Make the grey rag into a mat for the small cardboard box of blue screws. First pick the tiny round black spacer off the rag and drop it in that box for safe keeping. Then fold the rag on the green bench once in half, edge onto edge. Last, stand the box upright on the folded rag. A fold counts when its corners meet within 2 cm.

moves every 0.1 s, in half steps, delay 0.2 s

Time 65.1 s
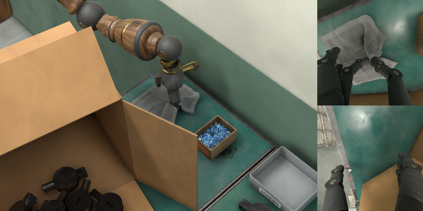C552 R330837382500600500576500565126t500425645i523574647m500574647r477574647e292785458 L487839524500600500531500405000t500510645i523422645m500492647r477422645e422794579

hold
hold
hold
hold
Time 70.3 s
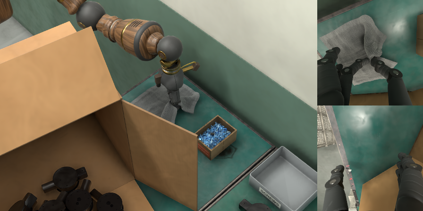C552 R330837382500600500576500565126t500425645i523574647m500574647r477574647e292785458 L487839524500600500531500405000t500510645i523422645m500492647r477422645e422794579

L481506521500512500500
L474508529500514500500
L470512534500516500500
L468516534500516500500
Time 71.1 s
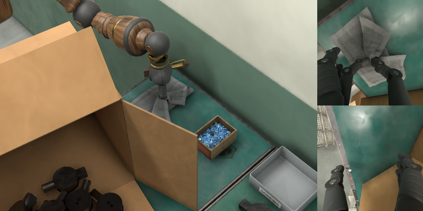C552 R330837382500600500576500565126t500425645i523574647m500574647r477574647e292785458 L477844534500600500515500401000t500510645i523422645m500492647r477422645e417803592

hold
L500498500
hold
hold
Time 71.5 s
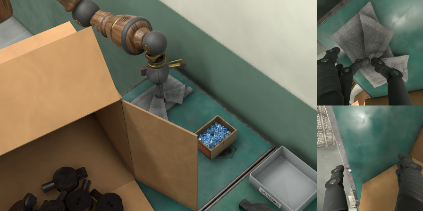C552 R330836382500600500576500565126t500425645i523574647m500574647r477574647e292785458 L476845537500600500513500401000t500510645i523422645m500492647r477422645e415805595

hold
hold
hold
hold
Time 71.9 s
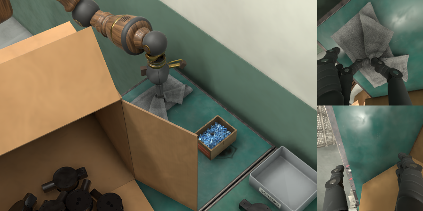C552 R330837382500600500576500565126t500425645i523574647m500574647r477574647e292785458 L476845537500600500513500401000t500510645i523422645m500492647r477422645e416805595

hold
hold
hold
hold
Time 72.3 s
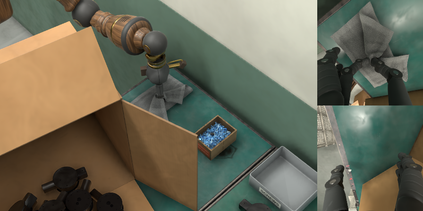C552 R330837382500600500576500565126t500425645i523574647m500574647r477574647e292785458 L476845537500600500513500401000t500510645i523422645m500492647r477422645e416805595

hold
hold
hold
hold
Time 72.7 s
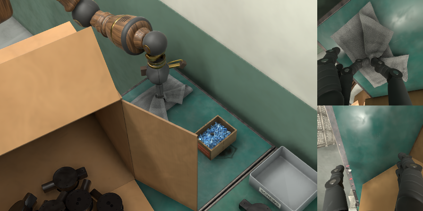C552 R330837382500600500576500565126t500425645i523574647m500574647r477574647e292785458 L476845537500600500513500401000t500510645i523422645m500492647r477422645e416805595

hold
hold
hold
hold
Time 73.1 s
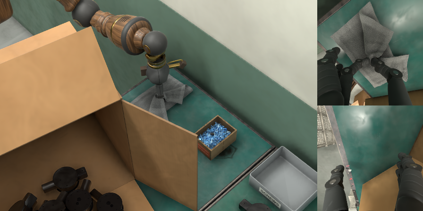C552 R330837382500600500576500565126t500425645i523574647m500574647r477574647e292785458 L476845537500600500513500401000t500510645i523422645m500492647r477422645e416805595

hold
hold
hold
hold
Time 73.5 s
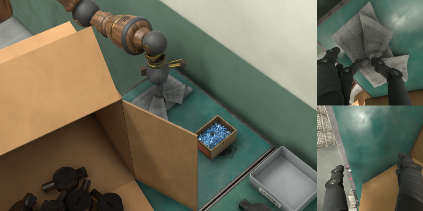C552 R330837382500600500576500565126t500425645i523574647m500574647r477574647e292785458 L476845537500600500513500401000t500510645i523422645m500492647r477422645e416805595

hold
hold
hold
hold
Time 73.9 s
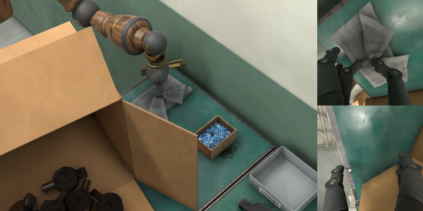C552 R330837382500600500576500565126t500425645i523574647m500574647r477574647e292785458 L476845537500600500513500401000t500510645i523422645m500492647r477422645e416805595

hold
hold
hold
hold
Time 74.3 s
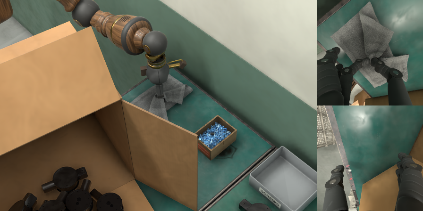C552 R330837382500600500576500565126t500425645i523574647m500574647r477574647e292785458 L476845537500600500513500401000t500510645i523422645m500492647r477422645e416805595

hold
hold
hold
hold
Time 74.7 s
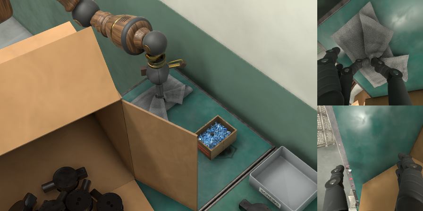C552 R330837382500600500576500565126t500425645i523574647m500574647r477574647e292785458 L476845537500600500513500401000t500510645i523422645m500492647r477422645e416805595

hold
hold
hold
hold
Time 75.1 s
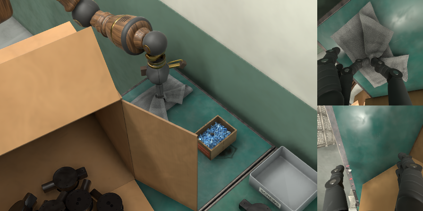C552 R330837382500600500576500565126t500425645i523574647m500574647r477574647e292785458 L476845537500600500513500401000t500510645i523422645m500492647r477422645e416805595

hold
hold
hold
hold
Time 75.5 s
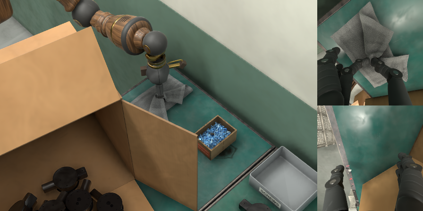C552 R330837382500600500576500565126t500425645i523574647m500574647r477574647e292785458 L476845537500600500513500401000t500510645i523422645m500492647r477422645e416805595

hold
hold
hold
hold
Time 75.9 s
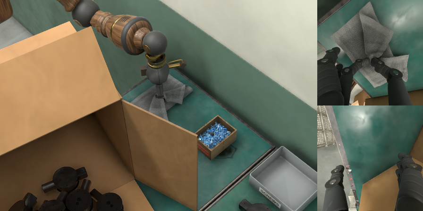C552 R330837382500600500576500565126t500425645i523574647m500574647r477574647e292785458 L476845537500600500513500401000t500510645i523422645m500492647r477422645e416805595

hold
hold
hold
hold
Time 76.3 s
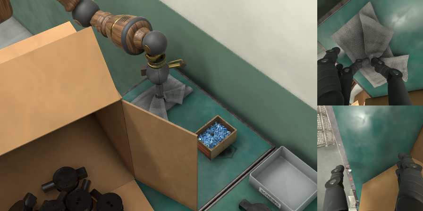C552 R330837382500600500576500565126t500425645i523574647m500574647r477574647e292785458 L476845537500600500513500401000t500510645i523422645m500492647r477422645e416805595

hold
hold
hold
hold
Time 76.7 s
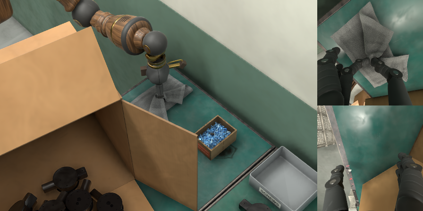C552 R330837382500600500576500565126t500425645i523574647m500574647r477574647e292785458 L476845537500600500513500401000t500510645i523422645m500492647r477422645e416805595

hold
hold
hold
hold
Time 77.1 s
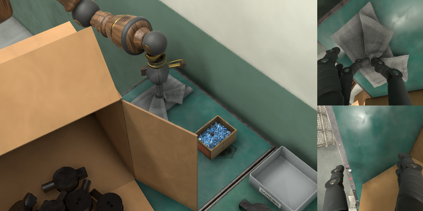C552 R330837382500600500576500565126t500425645i523574647m500574647r477574647e292785458 L476845537500600500513500401000t500510645i523422645m500492647r477422645e416805595

L496502504500502500500
L492506508500504500500
L489506509500504500500
L491506510t500473484m500539472
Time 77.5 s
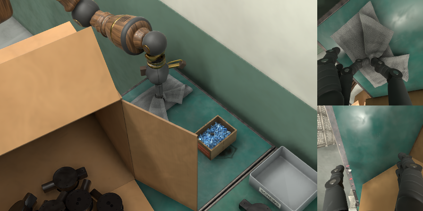C552 R330837382500600500576500565126t500425645i523574647m500574647r477574647e292785458 L475845537500600500512500401000t500510645i523422645m500492647r477422645e415805596

L496504506500502500500t500481489i500493497m500529481r500493497
Lt500497497i500483491m500508495r500483491
Lt500509500i500481489m500491500r500481489
Lt500511500i500485490m500488500r500485490
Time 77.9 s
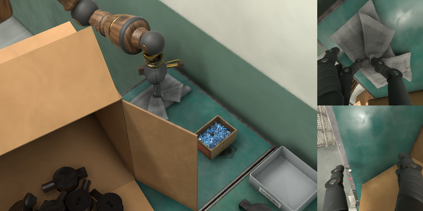C552 R330837382500600500576500565126t500425645i523574647m500574647r477574647e292785458 L474846538500600500510500400001t500510645i523419644m500492646r477419644e414806598

Lt500512501i500490492m500487501r500490492
Lt500510501i500493494m500493501r500493494
Lt500507500m500498500
L498498502t500505500m500501500
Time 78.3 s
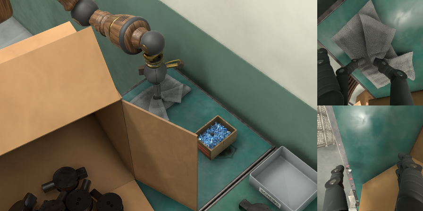C552 R330837382500600500576500565126t500425645i523574647m500574647r477574647e292785458 L474847538500600500510500400018t500518645i523402633m500482646r477402633e414806598

L491500514t500503500
L484500527t500501500
L478500539
L473500547t500498500
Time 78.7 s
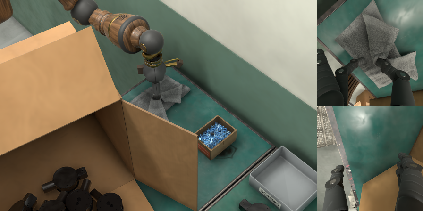C552 R330837382500600500576500565126t500425645i523574647m500574647r477574647e292785458 L472847540500600500510500400027t500525645i523398629m500481647r477398629e414806599

L471500546t500497500
L476494541500502500500
L487476521500516500500t500497500
L498460500500528500500t500496500m500504500
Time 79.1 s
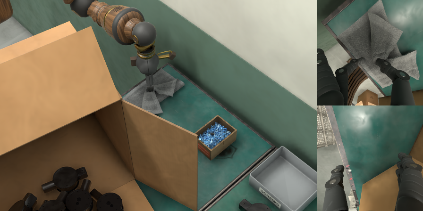C552 R330837382500600500576500565126t500425645i523574647m500574647r477574647e292785458 L467846550500600500510500400025t500524645i523398629m500481647r477398629e412808612

L507460482498534502500t500495500
L513472475498534502500t500495500m500504500
L518486469500534500500t500499500m500501500
L520496467502536500500t500494498i500501501m500509497r500501501
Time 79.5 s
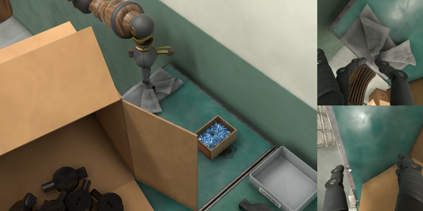C552 R330836382500600500576500565126t500425645i523574647m500574647r477574647e292785458 L466840550500600499492499400019t500520645i523398629m500483647r477397629e414806614

L522500465500536500500t500498500i500500499m500501500r500500499
L524500463500536498500t500495499i500501501m500507498r500501501
L524502461500536498500t500500501i500500499m500497501r500500499
L524502463500536498500i500497497m500497501r500497497
